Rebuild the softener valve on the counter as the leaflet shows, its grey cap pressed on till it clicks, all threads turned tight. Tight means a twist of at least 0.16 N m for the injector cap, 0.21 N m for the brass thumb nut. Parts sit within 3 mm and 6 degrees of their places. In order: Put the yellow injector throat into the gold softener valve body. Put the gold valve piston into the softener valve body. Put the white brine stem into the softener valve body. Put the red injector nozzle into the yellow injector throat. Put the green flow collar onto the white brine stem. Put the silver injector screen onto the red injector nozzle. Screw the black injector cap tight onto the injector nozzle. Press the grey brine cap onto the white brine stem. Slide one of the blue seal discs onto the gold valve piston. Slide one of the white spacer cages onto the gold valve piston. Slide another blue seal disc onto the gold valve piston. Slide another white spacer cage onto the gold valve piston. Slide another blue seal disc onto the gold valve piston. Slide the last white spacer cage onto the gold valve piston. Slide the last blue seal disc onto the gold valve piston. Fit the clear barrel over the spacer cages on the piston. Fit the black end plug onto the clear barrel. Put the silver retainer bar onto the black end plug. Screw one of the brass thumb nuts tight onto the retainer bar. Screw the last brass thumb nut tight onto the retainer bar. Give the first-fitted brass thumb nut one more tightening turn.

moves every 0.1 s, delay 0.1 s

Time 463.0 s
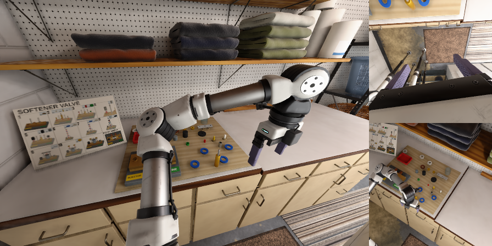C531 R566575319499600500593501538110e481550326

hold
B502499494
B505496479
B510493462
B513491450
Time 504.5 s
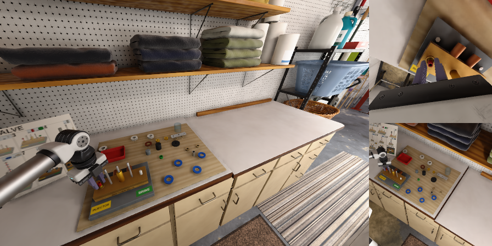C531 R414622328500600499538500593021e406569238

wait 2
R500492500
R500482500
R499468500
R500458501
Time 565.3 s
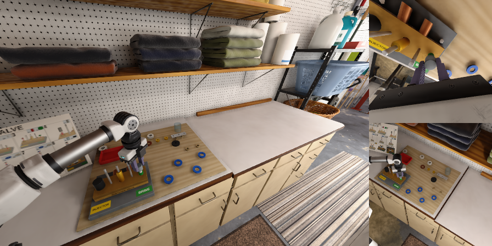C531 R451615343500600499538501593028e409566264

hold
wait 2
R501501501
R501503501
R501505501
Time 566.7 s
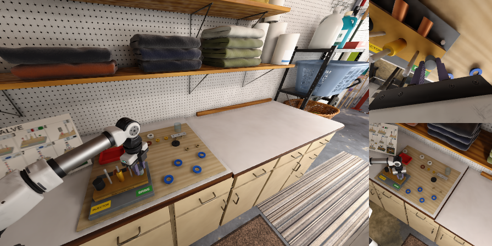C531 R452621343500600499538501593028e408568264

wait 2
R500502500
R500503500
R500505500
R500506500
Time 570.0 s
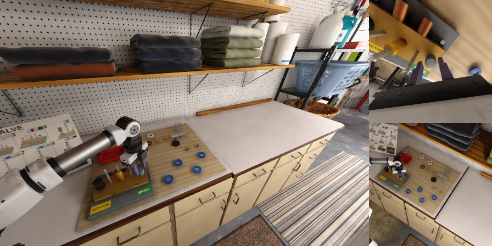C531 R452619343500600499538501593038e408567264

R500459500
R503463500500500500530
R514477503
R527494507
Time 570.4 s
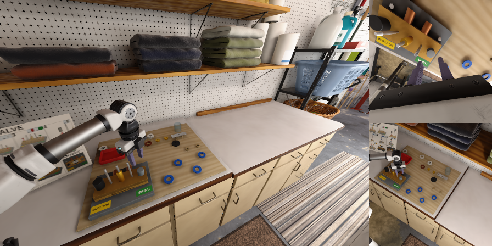C531 R452602343500600499538501593038e410560264

R541510509
R549520511
R553525511
R554527511
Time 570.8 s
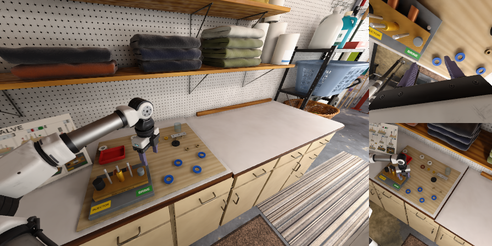C531 R468604347499600499538501593068e414558275

R555527511
R555526512
R554526511
R553526511
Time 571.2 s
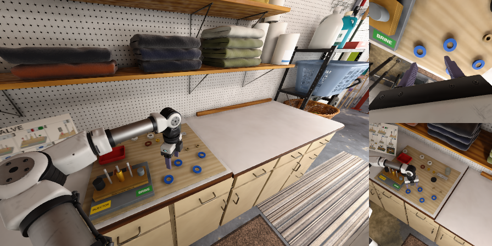C531 R491616351499600499538501593068e423560293

R550524510
R544521509
R531515507
R519510504
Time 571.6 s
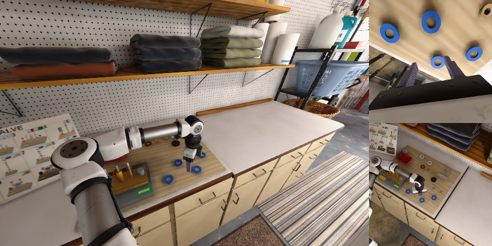C531 R513626356499600499538501593068e436563309

R509504502
hold
hold
R499500500
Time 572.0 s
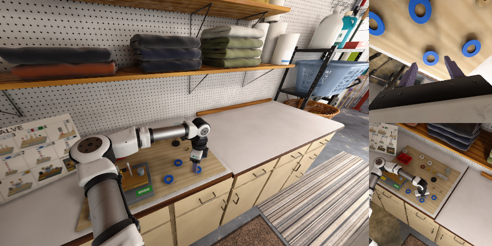C531 R518629357499600499537501593068e440564312

hold
hold
R500506500
R501513500
R501516500
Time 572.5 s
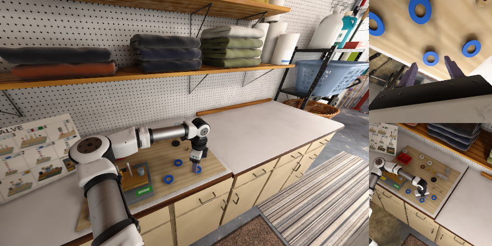C531 R518630357500600500538501593068e439565312

R500514500
R500508500
R500503500
hold
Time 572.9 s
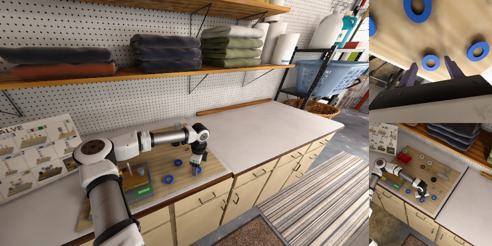C531 R518636357500600500538501593068e440568313

hold
R500500500500500500463
hold
hold
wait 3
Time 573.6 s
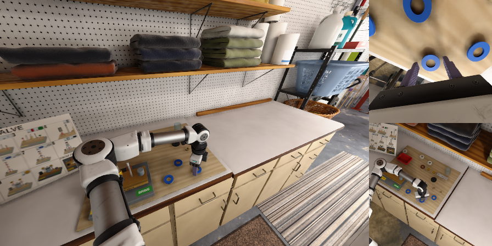C531 R518636357500600500538501593054e439568313

hold
hold
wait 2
R500492500
R497484499
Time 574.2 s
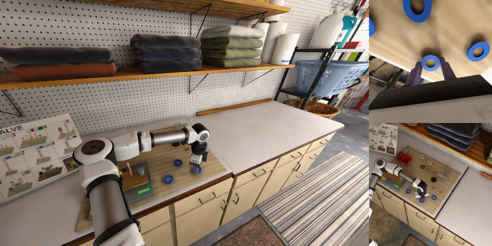C531 R518635357499600500538501593045e439568313

R486475496
R473469493
R459468490
R450471487
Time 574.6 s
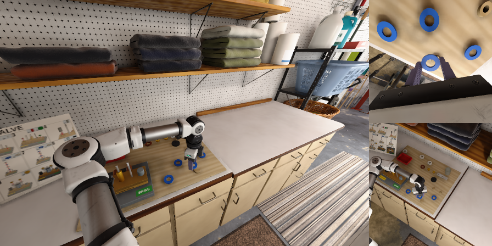C531 R507622354500600500538500593045e432561304

R446473486
R445474486
R444475486
R444475486
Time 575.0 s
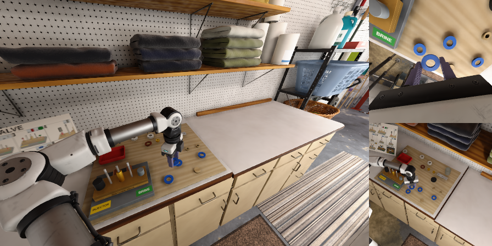C531 R487612349500600500538500593045e421559290

R444475487
R444475487
R444477486
R443480485
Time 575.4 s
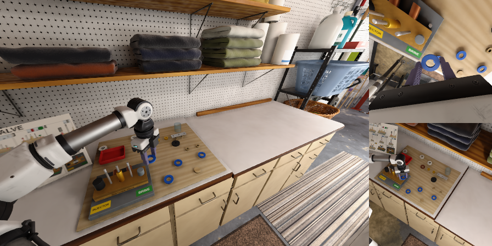C531 R462601343500600500538500593045e413558271

R443487485
R445495486
R456504489
R469513493e498500481
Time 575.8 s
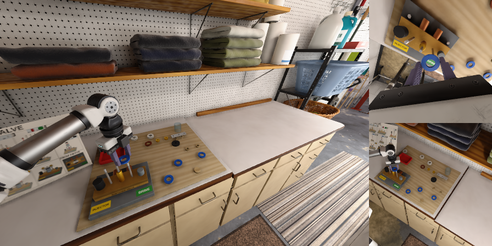C531 R439597337500600500538500593045e409560256

R484522496e500496486
R494525498e499501492
R499523500e498506497
R501518501
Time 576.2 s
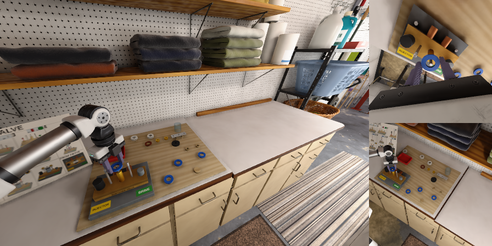C531 R432606336500600499538501593045e408560250

R501510500
hold
hold
R500500500
hold
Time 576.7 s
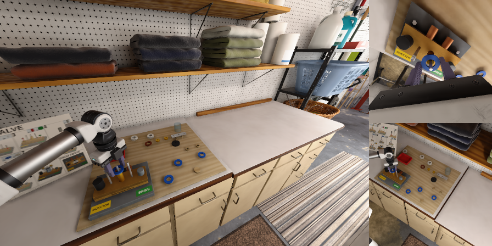C531 R433609336500600499538501593045e407562249

hold
R501505500
R501511500
R500516500
R500519500
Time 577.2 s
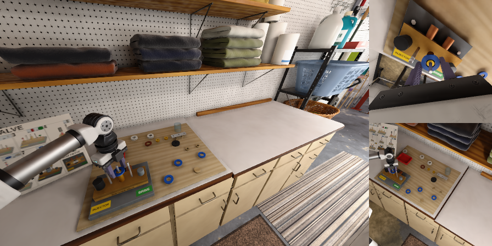C531 R433613336500600499538501593045e407563249

R500521500
R500520500
R500517500
R500513500
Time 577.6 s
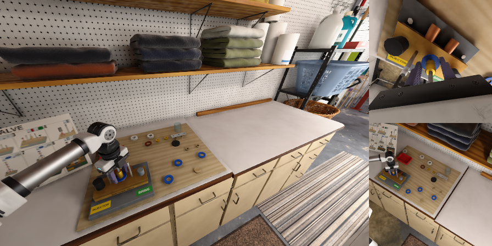C531 R433621336500600499538501593045e406567249

R500508499
hold
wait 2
R500500500500500500510
R500500500500500500509
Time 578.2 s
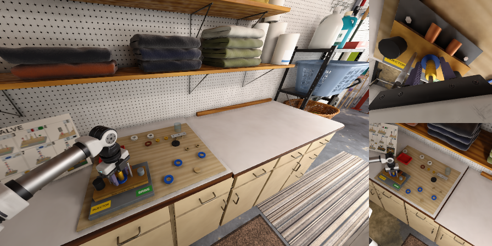C531 R433624335500600499538501593045e406569249

hold
hold
hold
hold
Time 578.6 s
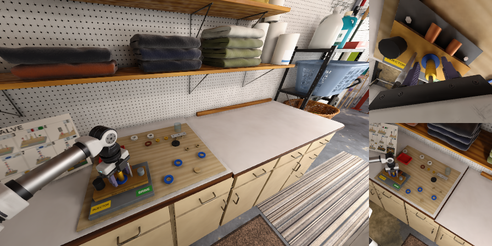C531 R433624335500600499538501593054e406569249

hold
hold
R500493500
R500484500
R500472500
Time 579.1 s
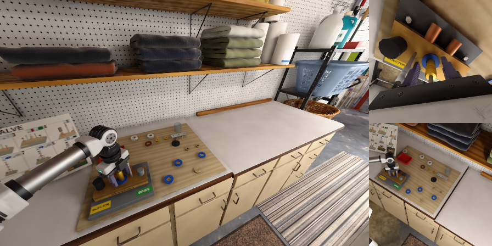C531 R433623335500600499538501593054e406569249

R500463500
R499459500
R500460501
R500469501
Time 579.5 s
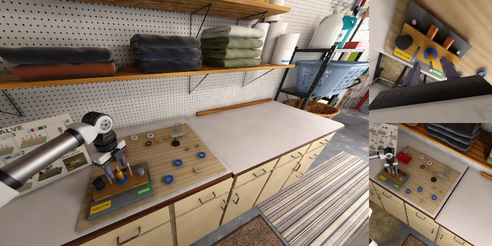C531 R433608335500600499538501593054e407562249

R500480500
R500490500
hold
hold
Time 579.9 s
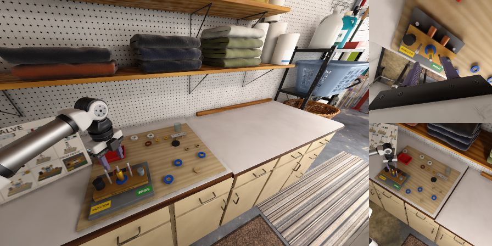C531 R433598336500600499538501593054e409557250

hold
B504500500
B517500500
B532500500
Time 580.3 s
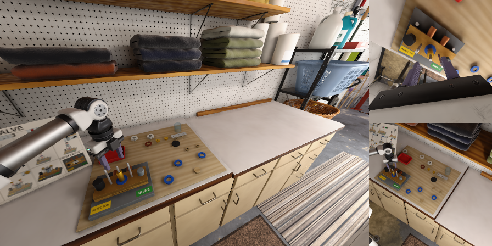C531 R433598336500600500538500593054e409557250

B544500500
B546500500
B539500500
B524499500
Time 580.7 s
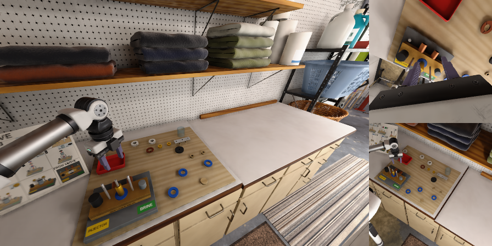C531 R433599335500600499538501593054e410557247

hold
hold
hold
hold
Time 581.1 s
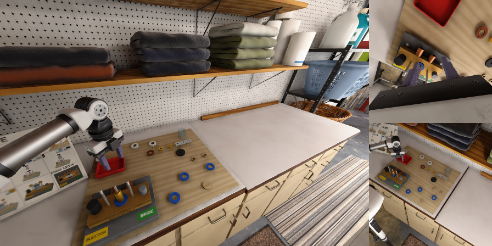C531 R433598336500600499538501593054e409557251

hold
hold
hold
R500493500
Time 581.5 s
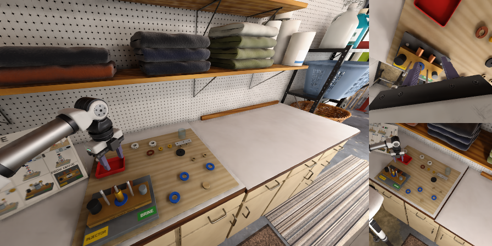C531 R433598336500600499538501593054e409557250

R499488501500500500508
R498492502
R496502504500501500500
R491520508500502500500
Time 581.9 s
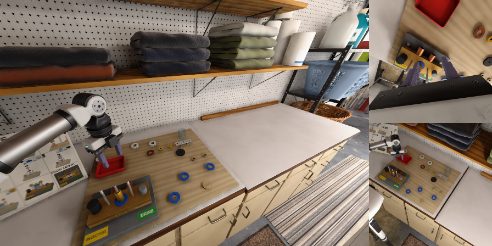C531 R432595336500600499538501593054e409556251

R484533513500503500500
R473534522500506500500
R464528530500508500500
R458521535501509500500
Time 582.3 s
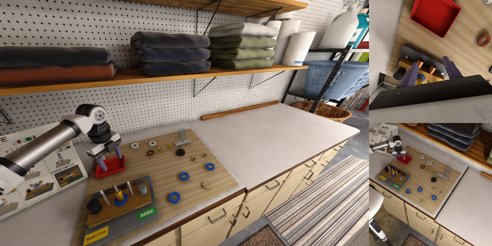C531 R423608344500600499544501590062e408562255

R455515537501509500500
R454512537501509501500
R454512538500510501500
R454513538500510501500
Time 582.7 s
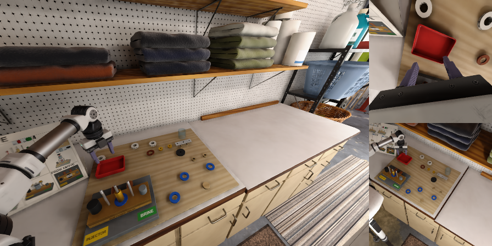C531 R404614360501600500556500583062e409568268

R456513537501509501500
R461514533501508501500
R466515528501507501500
R475513520501505501500
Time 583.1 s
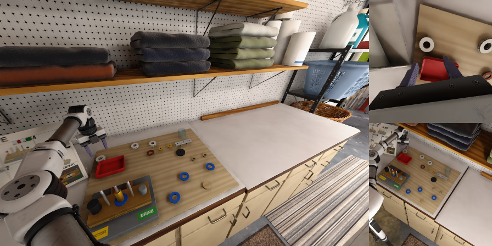C531 R387620375502600500566499575062e417573289

R484510513500503502500
R492505507
R497501503501501501500
hold
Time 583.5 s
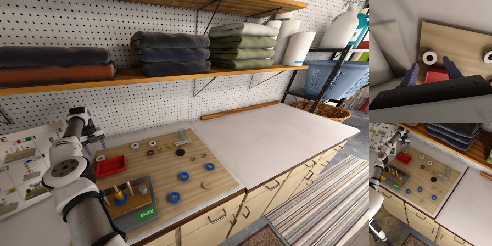C531 R381624380500600500569500572062e426576302

hold
hold
R502505498
R503511495
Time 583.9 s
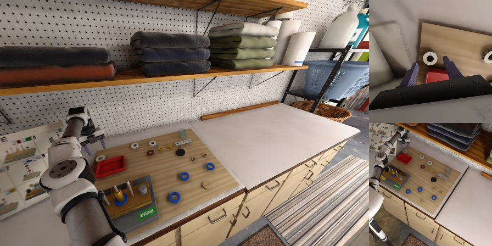C531 R381624380500600501570499572062e425576301

R502520494
R502526496
R501525498
R501517500
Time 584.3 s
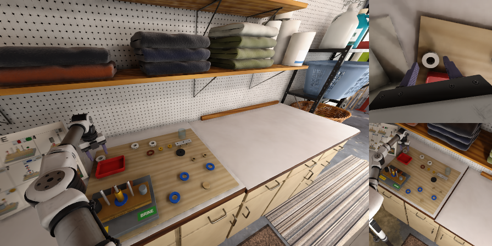C531 R382633378500600501570500572062e421579296

R500508500
hold
R500500500
hold
R500500500500500500469
hold
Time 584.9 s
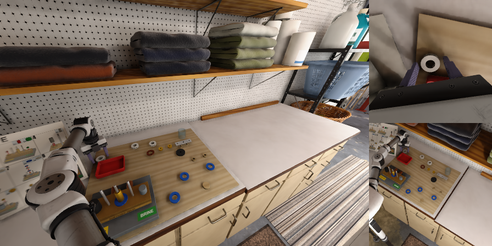C531 R382636378500600501570499572062e421581296

hold
hold
hold
hold
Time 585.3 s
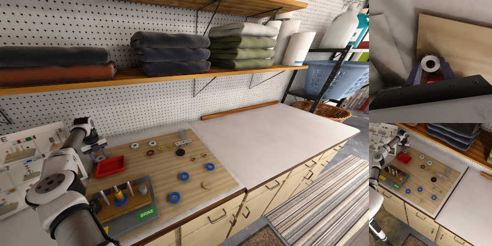C531 R381636378500600501570499572045e421581296

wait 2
R500493500
R500485499
R503475497
R507470493499498500500
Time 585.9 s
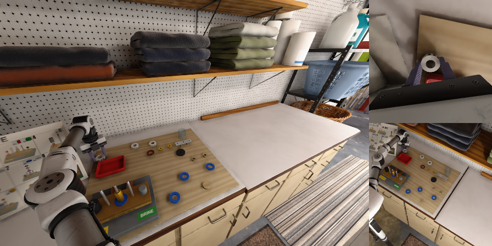C531 R382633378500600501570499572044e421580296

R516470483499496500500
R527475472500495499500
R534479463500494499500
R539482459500493499500
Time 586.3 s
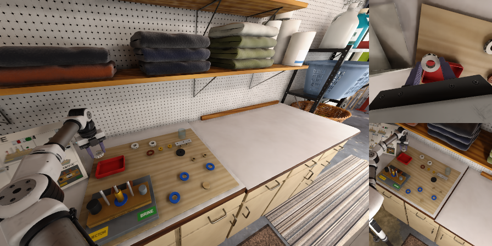C531 R388621370499600500566500575044e414573284

R542483458500493499500
R542483457499492499500
R541482457499492498500
R541482457500493498500
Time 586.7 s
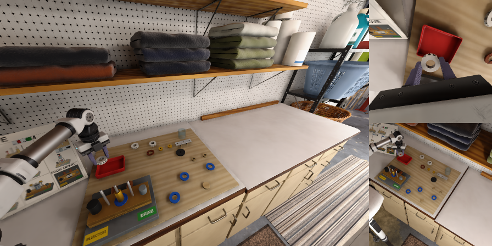C531 R408613350499600500556501583044e407567258

R540479458500493499500
R540476459499492499500
R537473462499493499500
R534471465499494499500
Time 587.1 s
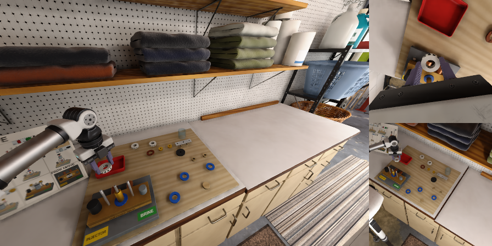C531 R423605334499600500548500588044e407562246

R531477468499494499500
R528486471499495499500
R523499477500496499500
R518510482500497499500
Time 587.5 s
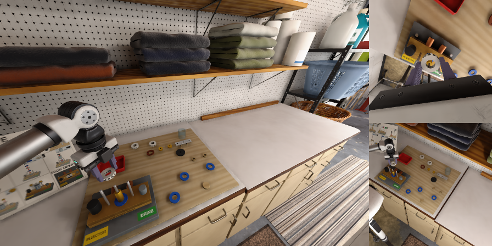C531 R436596319499600499541501591044e409556235

R512520489500498499500
R505526496
R501524500
R500519500
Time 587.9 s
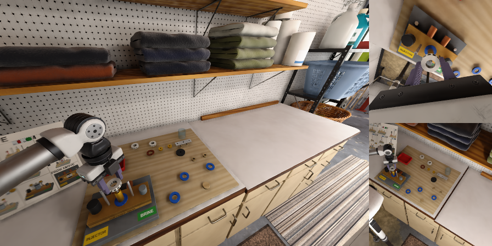C531 R441603314500600499538501593044e409559231

R500511500500500500500
hold
R500500500
hold
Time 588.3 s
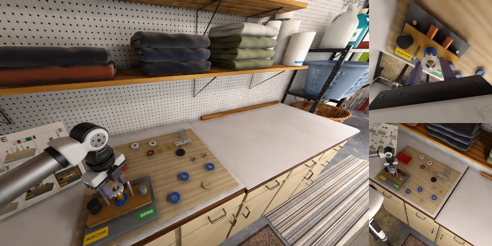C531 R441609314500600499538501593044e408562231

hold
R500505500
R500511500
R500516500
R501519500
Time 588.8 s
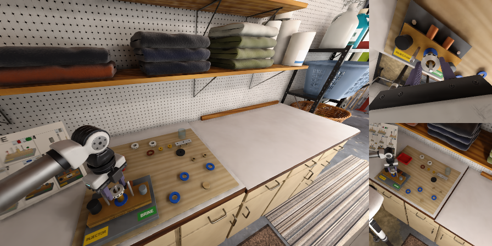C531 R441612314500600499538501593044e408563231

R501520500
R500520500e499505500
R499517500
R500512499
